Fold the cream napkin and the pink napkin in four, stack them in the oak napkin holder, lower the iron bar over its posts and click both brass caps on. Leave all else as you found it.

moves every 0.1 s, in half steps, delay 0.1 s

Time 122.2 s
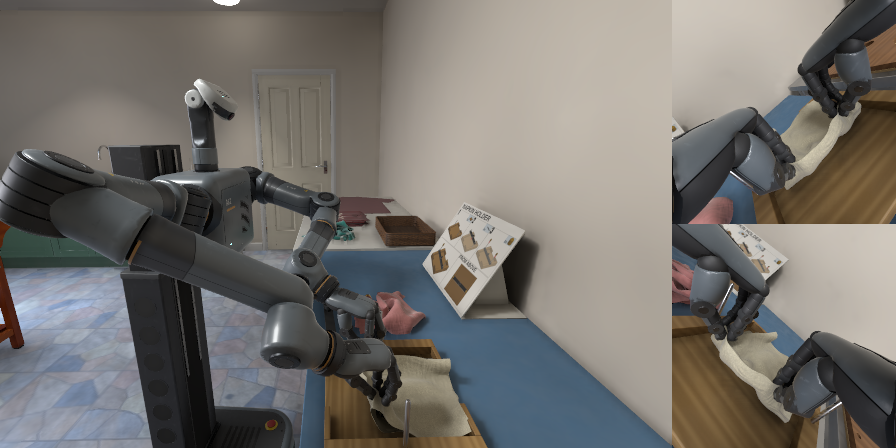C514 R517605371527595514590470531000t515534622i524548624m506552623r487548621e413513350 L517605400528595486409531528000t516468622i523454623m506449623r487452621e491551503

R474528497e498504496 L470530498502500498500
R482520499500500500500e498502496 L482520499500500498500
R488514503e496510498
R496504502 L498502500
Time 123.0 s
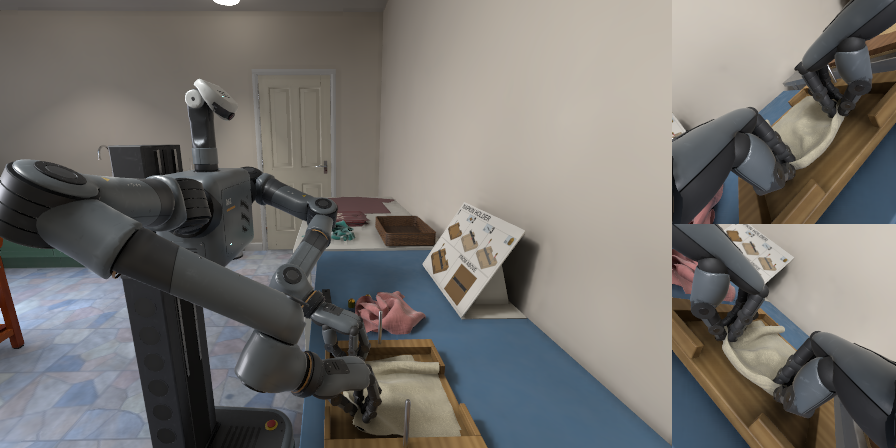C514 R510612371527595515590469532000t515534622i524548624m506552623r487548621e411516349 L510612400529595486409531528000t516468622i523454623m506449623r487452621e489554501

L500498502
hold
hold
hold
R498496500t504524491i499484492m500496498r500502500 L496498500t504475491i499514493m500505497r500499500
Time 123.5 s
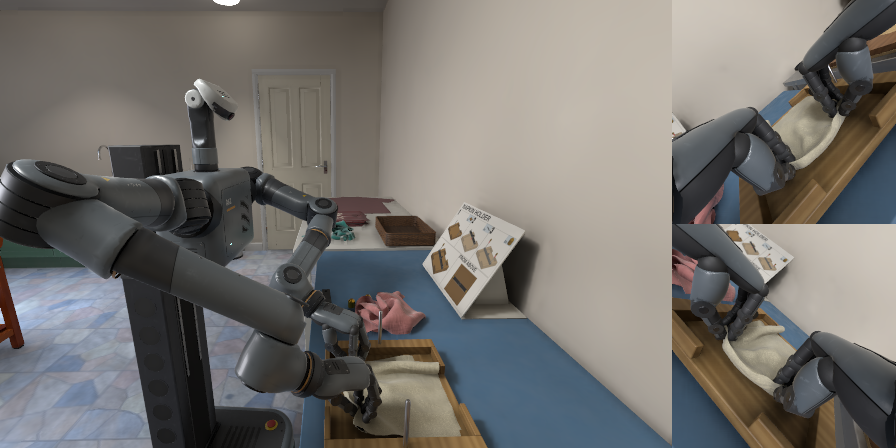C514 R511612371527595515590469532000t515534622i524548624m506552623r487548621e411516349 L510612400529595486409531528000t516468622i523454623m506449623r487452621e490554501

R494496500t503510497i500502500m500506500r499511501 L494498500t502489497i500499499m500494500r499489501
R492496500t501491501i502520502m500516501r498521501 L492496500t501507501i502482502m500482501r498480501
R494496500t501483502i502525500m500519501r498523500 L492496500t501516502i502475501m500478501r498475501
R494496500t500479502i502523499m500517501r499515500 L494496500t501519502i502475500m500482501r499485499
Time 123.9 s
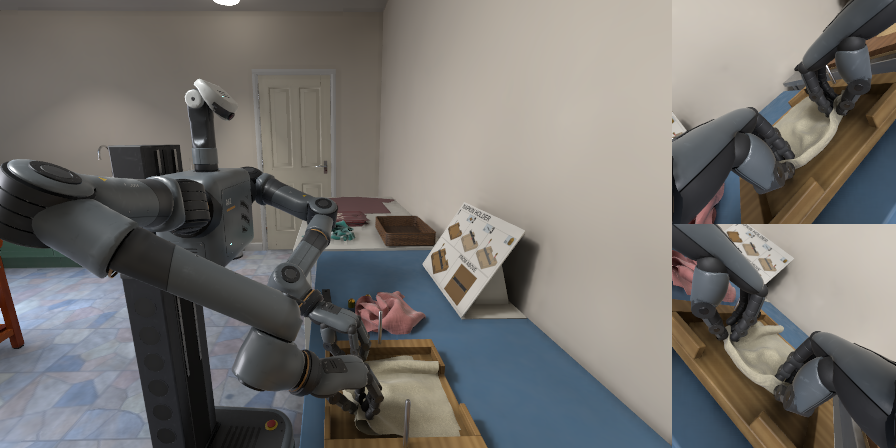C514 R509611371527595515590469532009t517534622i524558626m506562624r486562622e409516349 L509611400528595486409531528010t517467622i524444625m506438624r486438622e490554501

R494494500t500488501i501512499r499509499 L494496500t500511500i501485499m500491500r499492499
R492494500t500496500 L494494500t500503500r500496499
R494490500 L494490500i500499500
R496468502 L496466500
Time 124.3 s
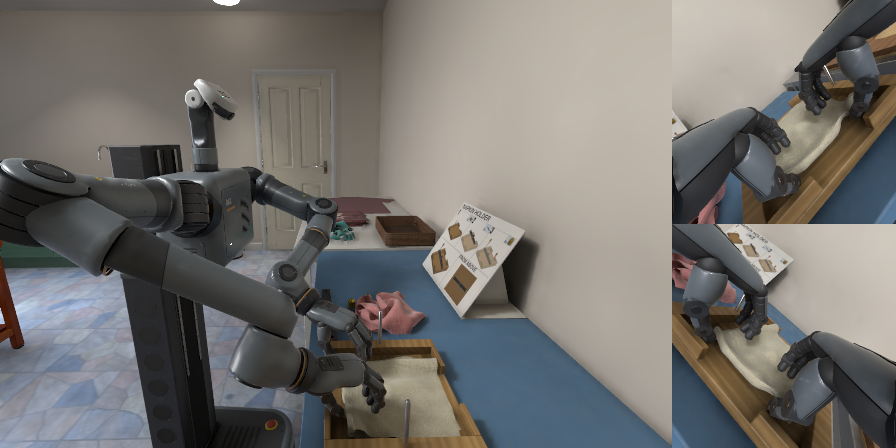C514 R508610371527595515590469532040t517518623i526575625m506575624r485574621e407516350 L508610400529595486409531528041t517482623i526425624m506425624r485426621e490554501

R500440502r500501500 L500438500
R512414501 L514414501
R530402502 L530404502e517454511
R554406501 L554410501e515454511
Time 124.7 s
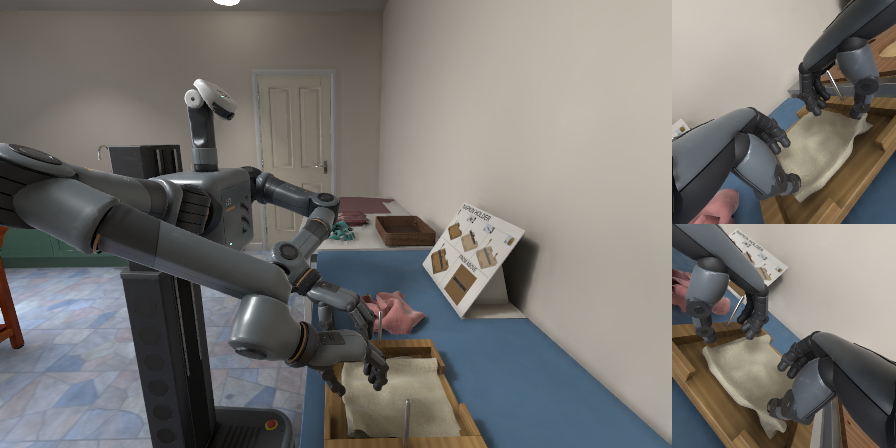C514 R509596371527595515590469532040t517518623i526575625m506575624r485575621e402511352 L509596400529595486409531528040t517482624i526425624m506425624r485424621e491550502

R576420502 L576424502e513460515
R591438509 L591436507e511468521
R591456519500502502500 L589446519498500502500e513470527
R570474542498506504500 L567458551496500504500
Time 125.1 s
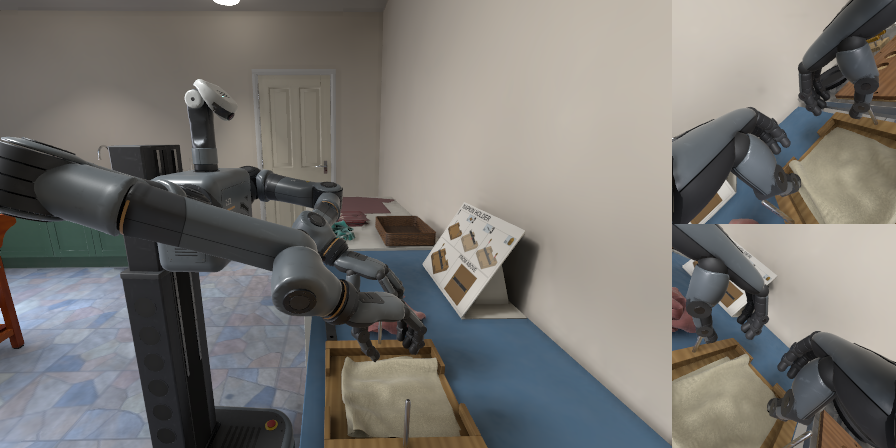C514 R526581372527595515590470532040t517518623i526575625m506575624r485575621e408509352 L525581401528595486409531528040t517482624i526425624m506425624r485424621e494542506

R544488568496506506500 L542472580494498506500
R525490587496506504500 L521478599494498506500
R515494593498506504500 L510484610496498506500e506500612
R509496594498506504500 L504488612496498504500e498498614
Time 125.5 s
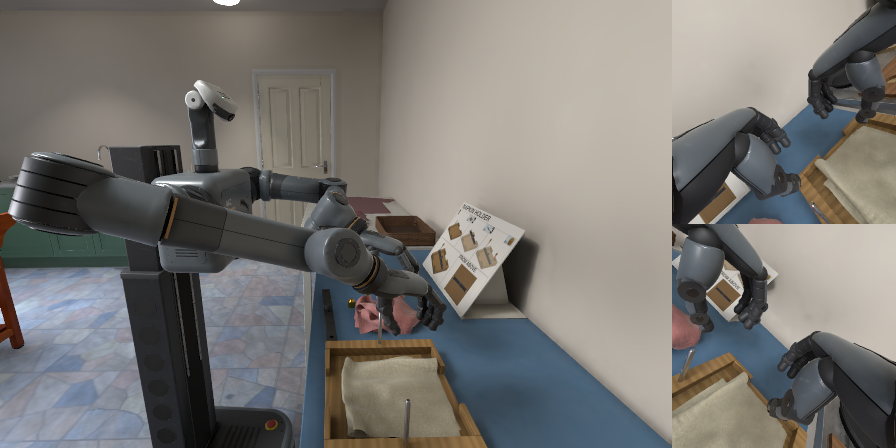C514 R535578386522597511592475529040t517518623i526575625m506575624r485575621e418513349 L533575418524596483407528526040t517482624i526425624m506425624r485424621e498540521

R505498592498504504500 L502492612496498504500e488500617
R503500592498504504500 L498496612498500506500e480500611
R501496594498504504500 L496494614498500506500e470496610
R501498596498504506500 L496494614498498506500e458494614
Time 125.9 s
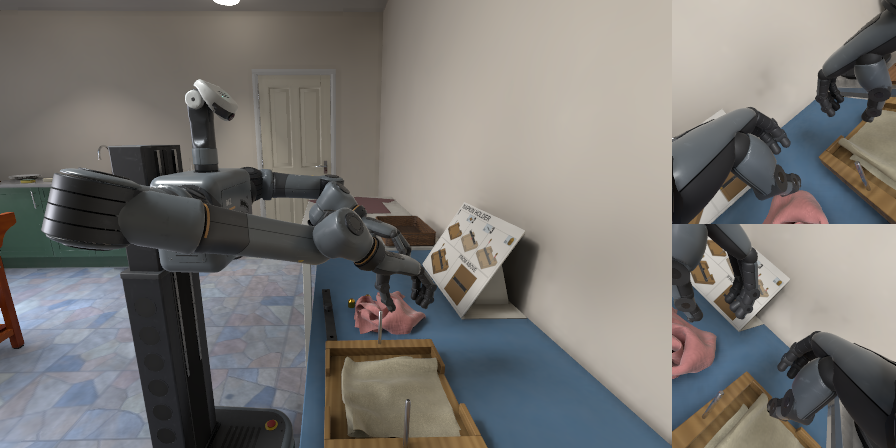C514 R536578406519598509594479526040t517518623i526575625m506575624r485575621e427518349 L534573442521596480406525525040t517482624i526425624m506425624r485424621e496540546

R501498594498504506500 L496496614498498504500e449490607
R501498594498504504500 L496498614498498504500e439486603
R501498594498504504500 L498498614496498506500e427480602
R505500594498504506500 L500498614496500506500e419474596
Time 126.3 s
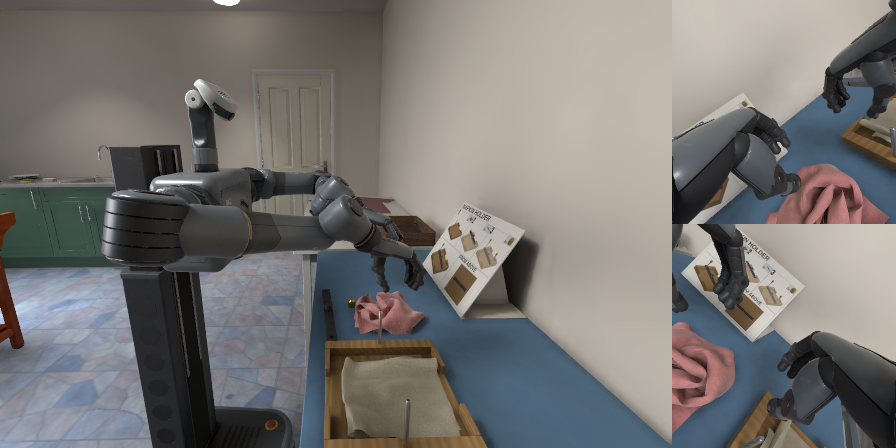C514 R536578426515599507596483523040t517518623i526575625m506575624r485575621e441524350 L533572466518596478405523523040t517482624i526425624m506425624r485424621e485538570

R507500594498504506500 L504498614498500506500e410464587
R509504594496504506500 L506500612498498506500e408460573
R509510594496506506500 L506500612496498506500e401452561
R509516594498506506500e581522564 L504500614496498506500
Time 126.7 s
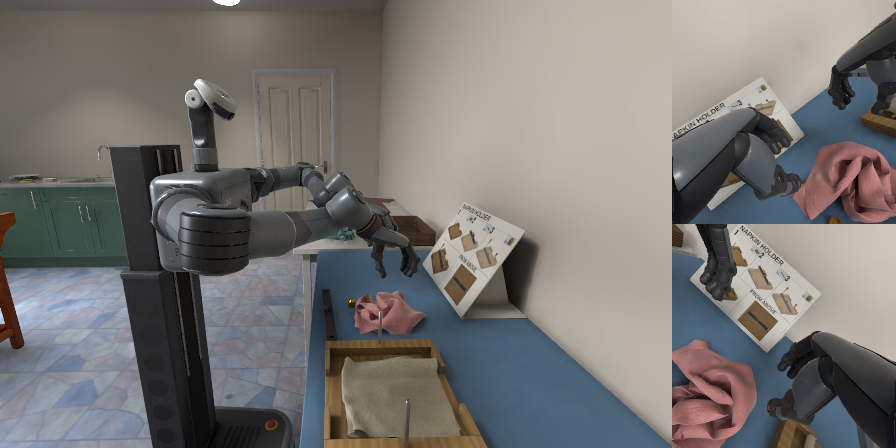C514 R538578446511599505597488520040t517518623i526575625m506575624r485575621e459530359 L534572490514596476404519522040t517482624i526425624m506425624r485424621e466531588

R509522594498504506500e576518570 L504500614496498506500
R509524594498504504500 L506500614496500506500
R509532594498504506500 L508500614496500506500
R511538594498506506500 L508500614496498506500
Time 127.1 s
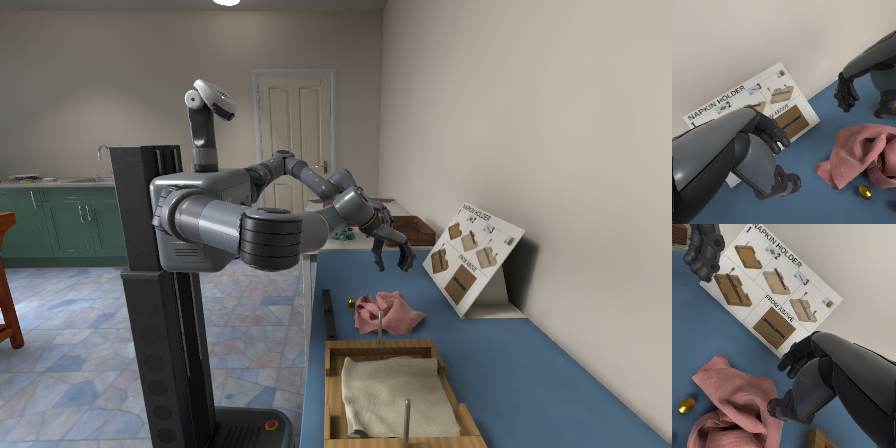C514 R540583466506600503598493517040t517518623i526575625m506575624r485575621e476535374 L535572515510596473403516521040t517482624i526425624m506425624r485424621e445519597

R513546593496506506500 L508500614496498506500
R515556589496504504500e541522594 L512500610496498506500
R516566583498504504500 L515500599498498506500
R515564565500504504500 L514500577498498506500
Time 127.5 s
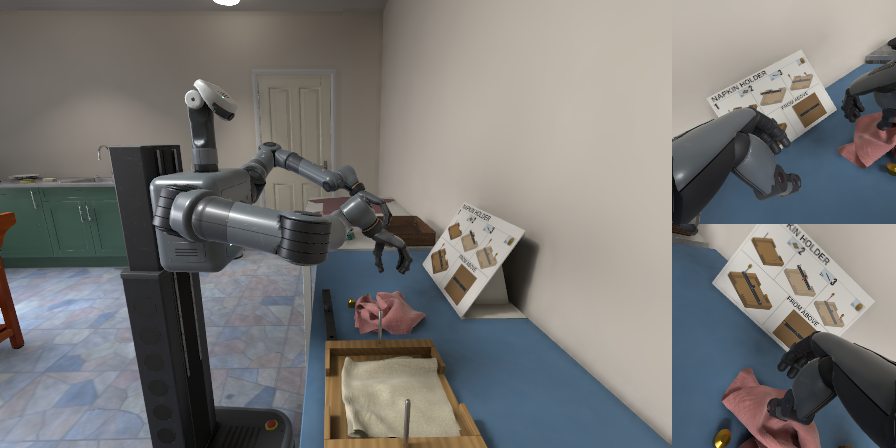C514 R543594486502600500599498513040t517518623i526575625m506575624r485575621e487541393 L537572538506595470403513519040t517482624i526425624m506425624r485424621e431511597

R512556543 L509500552
R507534520500500500500 L503500526500500502500
R502514504500500500500 L500500508
hold
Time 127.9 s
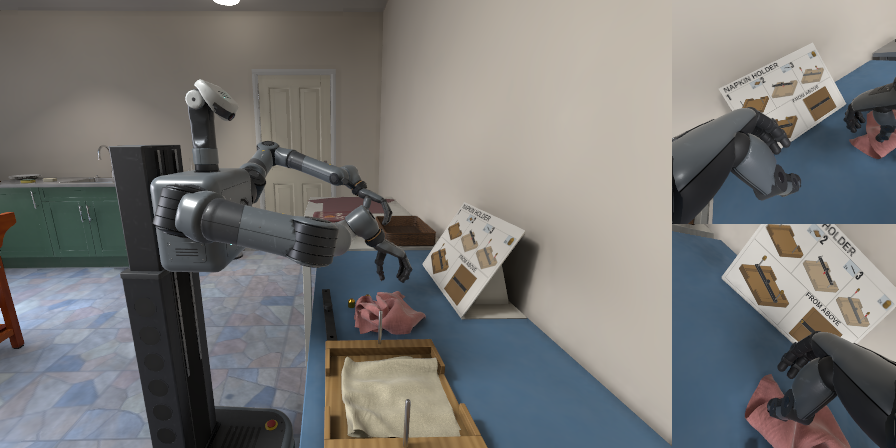C514 R545604494500600499599500512040t517518623i526575625m506575624r485575621e489546405 L539572548504595469402511518040t517482624i526425624m506425624r485424621e429510597

hold
R502504502500508500500t500501500i500499500r500499500
R504512504500518500500t500503500r500498500
R504526504500526498500t501510499i500495500m500498500
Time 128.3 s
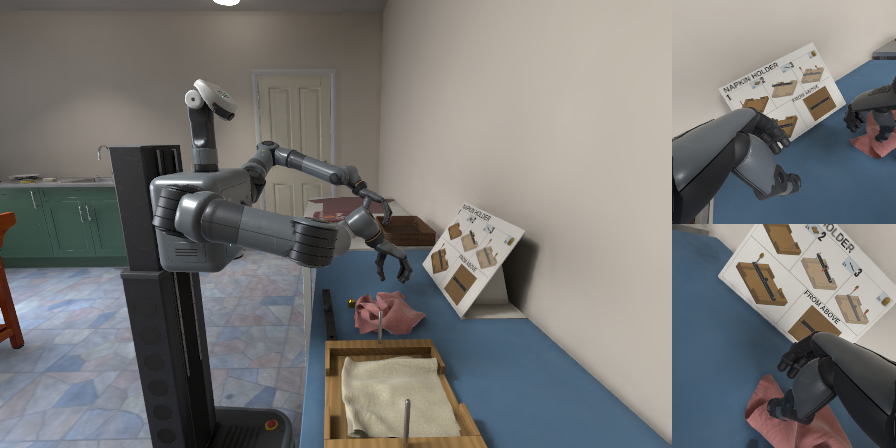C514 R545605494500600500600500507040t517518623i526575625m506575624r485575621e489547406 L539572548504595469402510518040t517482624i526425624m506425624r485424621e430510597

R506538504500528498500t500502500i500499500m500500501
R504542502500526500500t501509499i500495500m500497500
R502540500500522500500t500496500i500501500m500499500e497518524
R500536500500512498500e497514514
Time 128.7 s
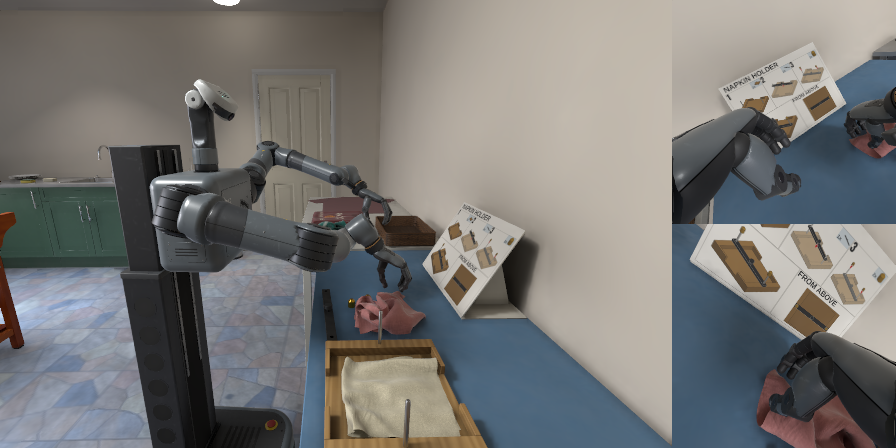C514 R546613495500600500599500488030t517526623i526571625m506573625r485573621e489552412 L539572548504595469402510518040t517482624i526425624m506425624r485424621e430510597

R500532500500504498500e496512508
R498530500
R500526500
R500516500
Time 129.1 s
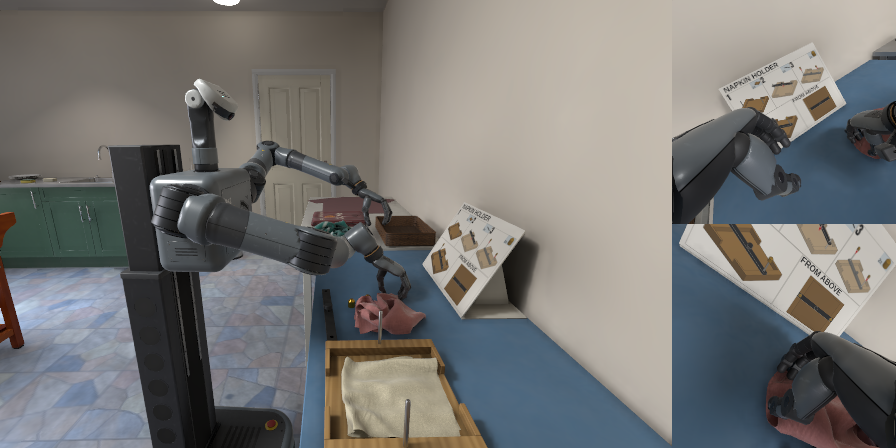C514 R547619495501600500599499484036t517520623i526573625m506573624r485573621e488554415 L539572548504595469402510518040t517482624i526425624m506425624r485424621e430510597

Rt500501501
Rt500500501r500498500
Rt501504500i500497500m500499500r501494500
Rt501510499i500494499m500497500
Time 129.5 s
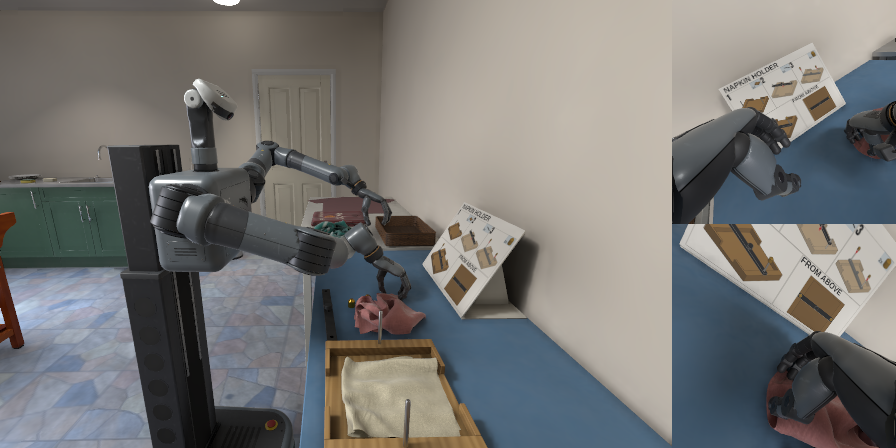C514 R547619495501600500599499485035t516521623i526573625m506573624r485572621e488555415 L538572548504595469402511518040t517482624i526425624m506425624r485424621e430510597

Rt502520496i499488498m500494499
Rt503530491i499484496m500491498r500497500
Rt503527491i499485496m500491498r500496500
Rt502517493i499488496m500492499r500495500
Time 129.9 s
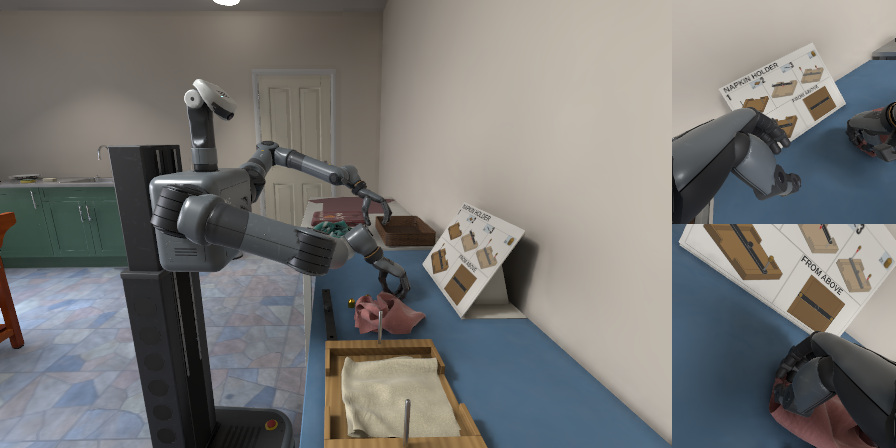C514 R547620495501600500599499485003t518542618i525559622m506565622r486567621e488555415 L539572548504595469402510518040t517482624i526425624m506425624r485424621e430510597

Rt502513495i499490497m500493499r500495500
Ri499489497m500494500r500496500
Rt502513495i499488497m500494500r500496500 L502500500
Rt502514494i499487496m500494499r500496500
